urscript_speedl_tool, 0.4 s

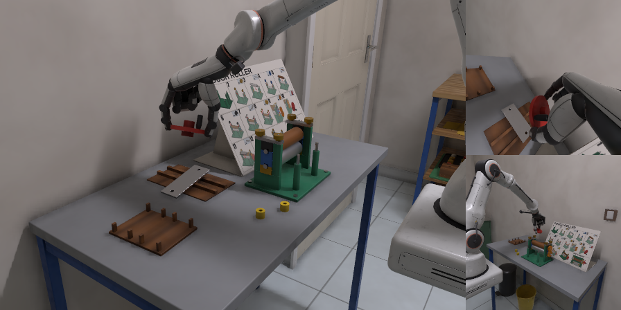R -111 327 990, -10 99 14, -98 -12 15, 54, tips 21 16 177, 21 118 178, 9 64 90, -14 60 80, -31 59 73. Base. Camera 496, 0 38 93, 100 -1 0

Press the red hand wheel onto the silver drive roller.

speedl(in_tool([-0.135, -0.133, -0.054, -0.19, 0.36, -0.01]), a=5)
rq_move(182)
set_thumb([0.000, 0.000, 0.000])
set_index([0.000, 0.000, 0.000])
set_middle([0.000, 0.000, 0.000])
set_ring([0.000, 0.000, 0.000])
set_little([0.000, 0.000, 0.000])
set_base([0.000, 0.000, 0.000])
